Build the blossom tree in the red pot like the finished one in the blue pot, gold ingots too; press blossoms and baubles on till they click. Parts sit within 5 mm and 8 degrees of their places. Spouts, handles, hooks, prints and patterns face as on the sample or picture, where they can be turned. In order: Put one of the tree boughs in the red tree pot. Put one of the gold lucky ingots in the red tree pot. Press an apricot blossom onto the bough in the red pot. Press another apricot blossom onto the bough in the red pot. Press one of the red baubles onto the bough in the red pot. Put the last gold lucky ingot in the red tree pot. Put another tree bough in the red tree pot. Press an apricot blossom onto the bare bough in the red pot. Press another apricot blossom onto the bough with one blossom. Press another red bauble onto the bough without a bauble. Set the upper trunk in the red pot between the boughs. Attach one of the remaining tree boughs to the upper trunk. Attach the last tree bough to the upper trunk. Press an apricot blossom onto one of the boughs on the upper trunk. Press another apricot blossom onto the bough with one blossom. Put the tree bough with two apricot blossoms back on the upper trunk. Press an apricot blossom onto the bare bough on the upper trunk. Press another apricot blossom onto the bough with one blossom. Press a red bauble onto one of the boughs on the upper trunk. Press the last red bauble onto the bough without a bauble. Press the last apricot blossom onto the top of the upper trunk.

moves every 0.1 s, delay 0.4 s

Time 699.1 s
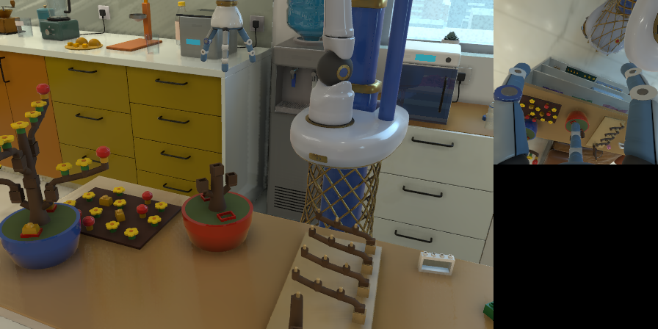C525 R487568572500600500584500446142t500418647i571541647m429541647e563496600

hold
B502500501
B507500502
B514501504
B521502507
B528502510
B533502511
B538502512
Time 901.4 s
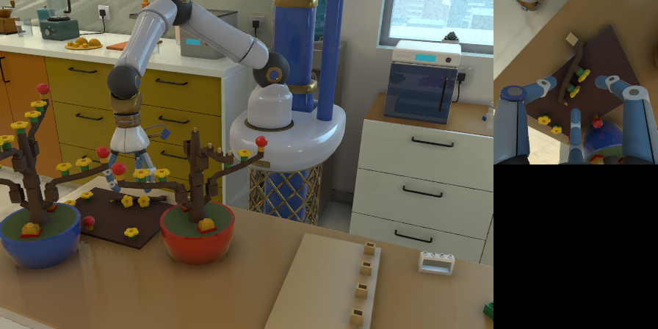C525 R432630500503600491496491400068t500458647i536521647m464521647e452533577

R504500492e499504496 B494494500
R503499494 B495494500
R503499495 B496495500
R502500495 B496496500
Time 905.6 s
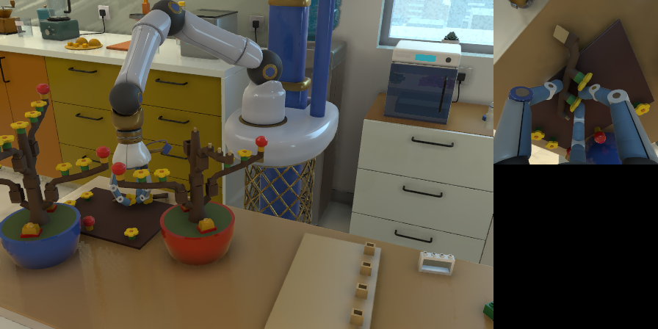C525 R433639498503600491496491400030t500469646i510507641m482517644e447540575

R512453498488509510500t500507499i513505502m496496500
R513456497488509510500m498495500
R514459496488509510500t500506498m499494499
R514462495488509511500i503499500m500493499
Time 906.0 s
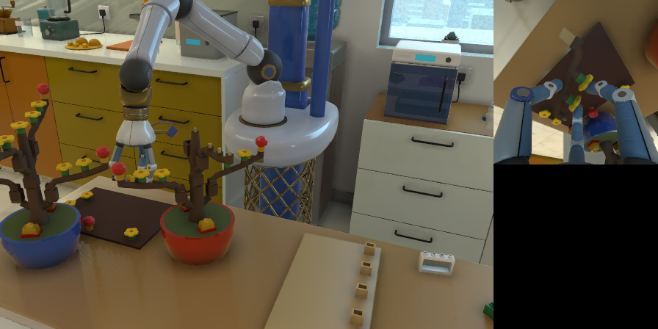C525 R435623498494598482490482402043t500469647i523515647m476518647e452530581

R514465494488509511500t500506498i502498501
R515467494488509510500i501497501m501493499e548477503
R515468494488510510500t500507498i500496501m502492499e547481501
R515469493488510511500i499495500e545486500
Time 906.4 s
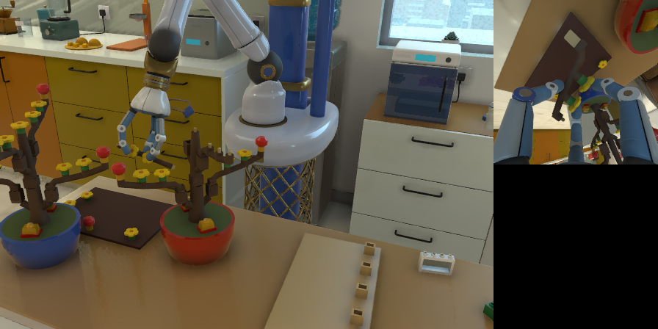C525 R440604496475591467481462410048t500471647i530518647m473517648e469511587

R515471492489510511500t500508497i499495499m503492498
R515474492489510511500i498495499
R515475491488510511500i498494499m504492498
R515476490487509511500t500509497i497494499m504492498
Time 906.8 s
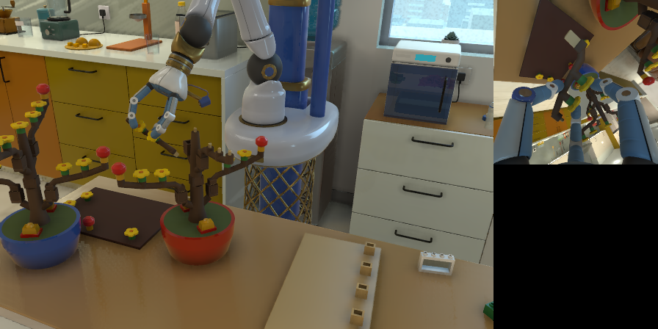C525 R446589493456578456477443421047t500470647i528517648m473516648e490501589

R516478489487509511500t500510497i497494498m505492497
R516480488488510510500i496494498
R516482486488510510500t500511497m505492497
R516485486488510511500t500511496i495494498m505491497
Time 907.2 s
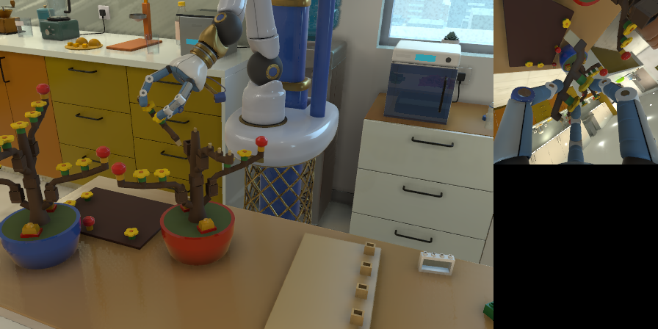C525 R452578489438561451477426436046t500470647i528516648m473515647e504498589

R516488485488509511500t500512496i495493497m506491497
R515492485489508510500i494493497
R513497486491507508500t500513496m507491497
R510501488493506506500t500513495i494493497
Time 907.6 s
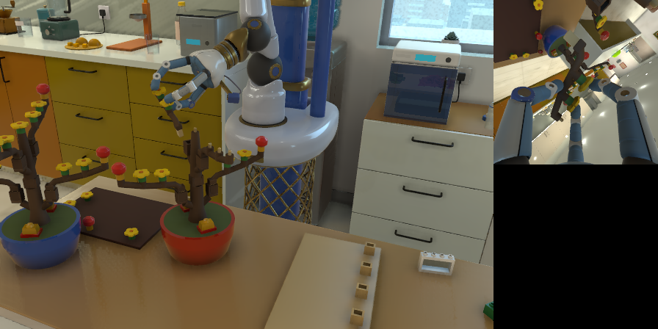C525 R459568484423541452482413454045t500469647i527516648m474515647e503499584

R508502491496504504500t500514495i493493497
R505503493498502502500i493492497m508491496
Rt500514495i493492497
R501501499t500515495i492491497m509490496
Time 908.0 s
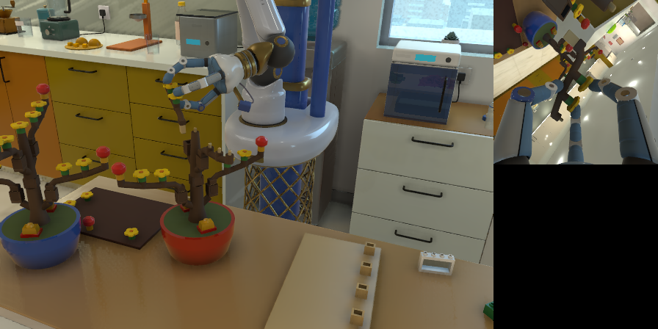C525 R465565478413524456490405470045t500470647i527515647m474515647e498504571

hold
R500500500m509490496
Rt500516495i491491497m510490496
Rt500516494i491490496
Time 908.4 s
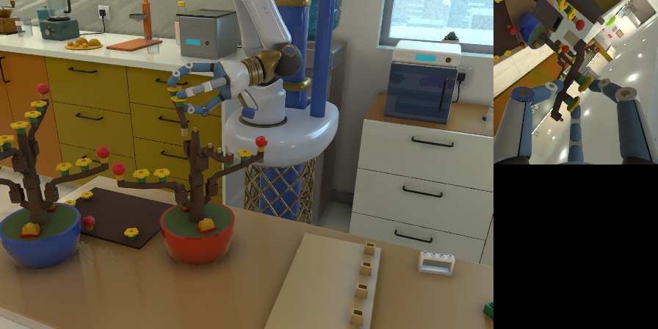C525 R467566475411520458491404473044t500470647i526516647m474515647e497507564

Rt500517494
Rm511489495
Ri490490496
Rt500517494i490489495m511488495
hold
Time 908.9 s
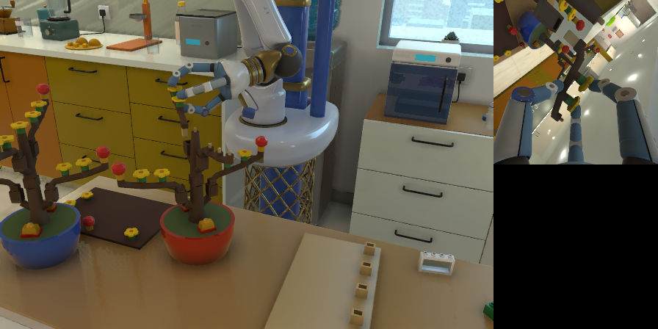C525 R467566475412520458491404473044t500470647i526516647m474515647e497507564

Rt500518494i489489495m512488495
hold
Rt500518493i489488495m512487494
Rt500519493
Ri488488495
Rm513487494
Ri488488494m513486493
hold
Rt500520492i489488494m513486493
hold
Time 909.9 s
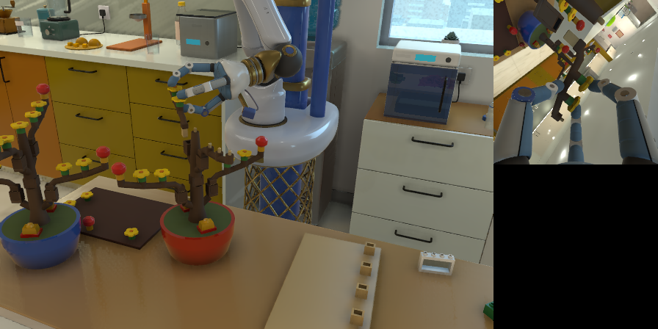C525 R467566475412520458491404473043t500471647i525515647m474515647e497507564

Rm513485493
R500500500500499500500i490488495
R500501500500497500500t500521492m514485493
R500502501500495500500
